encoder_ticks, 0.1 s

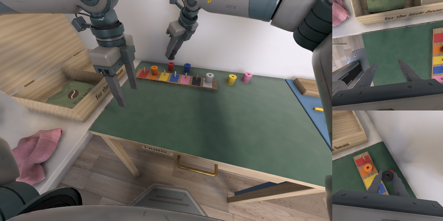R joints 111 12 -102 73 -75 62 13, 761 62 909, 32 34 -88, 74 -68 1, 37. L joints 121 43 -93 128 118 -90 -13, 428 177 913, 0 0 -100, 99 -12 0, 80. Torso joints 471. Base. Camera 132 10 1193, 64 8 -76, 12 -99 0
3308,2187,892,2877,1193,2752,2193,37,3420,2538,986,3502,3392,1020,1901,80,471,0,0,2048

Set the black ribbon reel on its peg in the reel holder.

3321,2284,888,2986,1209,2747,2152,33,3420,2538,986,3502,3392,1019,1902,80,471,0,0,2048
